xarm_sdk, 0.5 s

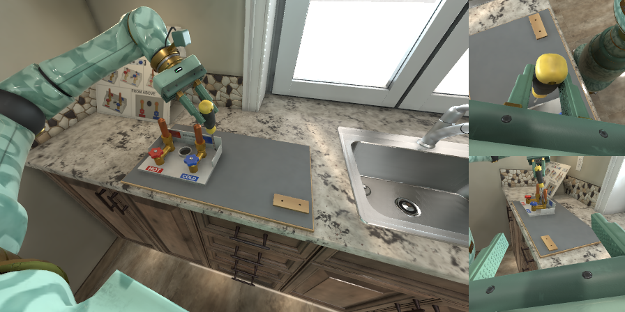R 340 -293 266, 30 95 -7, 91 -27 31, 110. L 463 234 252, -11 -68 -72, -90 37 -22, 32. Base. Camera 141 31 470, 67 27 -69, 38 -93 0
right.set_servo_cartesian([340.3, -293.3, 265.7, 102.8, -71.6, 150.4])
right.set_gripper_position(850)
left.set_servo_cartesian([463.5, 233.8, 251.7, -163.0, -41.0, -123.8])
left.set_gripper_position(250)
base.move(0.0, 0.0, 0.0)

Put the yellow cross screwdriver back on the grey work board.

right.set_servo_cartesian([339.9, -293.5, 265.8, 102.7, -71.6, 150.4])
left.set_servo_cartesian([466.2, 119.5, 180.1, -153.4, -8.6, -141.6])
left.set_gripper_position(0)
base.move(0.0, 0.1, 0.0)
